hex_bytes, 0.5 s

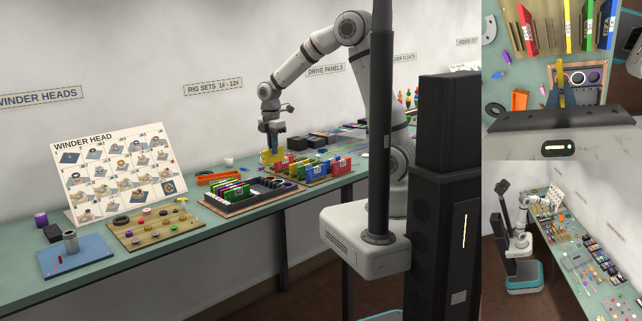R 89 387 1398, 0 100 0, 56 0 -83, 9. Base. Camera 509, -2 28 96, 100 8 0

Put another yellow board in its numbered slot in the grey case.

2A1AA2805800800800FFF800800800
